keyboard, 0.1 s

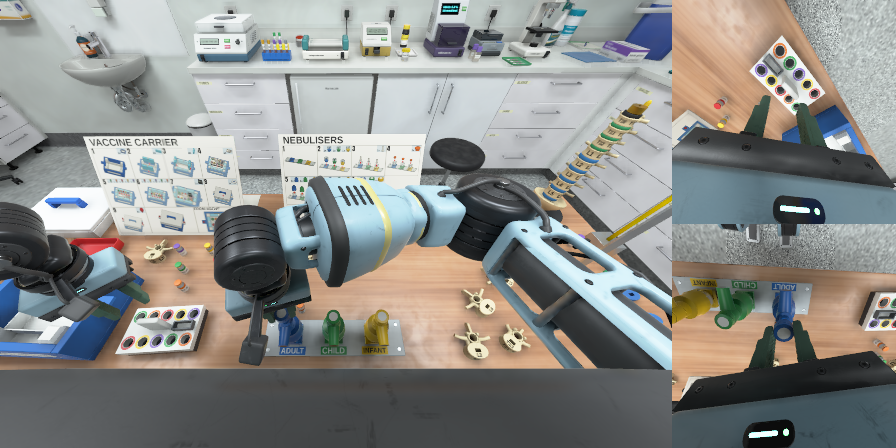R -98 411 134, -2 100 0, -96 -2 -28, 26. L -389 419 151, 0 100 0, -79 0 -62, 38. Base. Head 0 50. Camera 592, 0 77 64, 100 0 0

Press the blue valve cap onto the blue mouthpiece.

R> f4 w1 x12
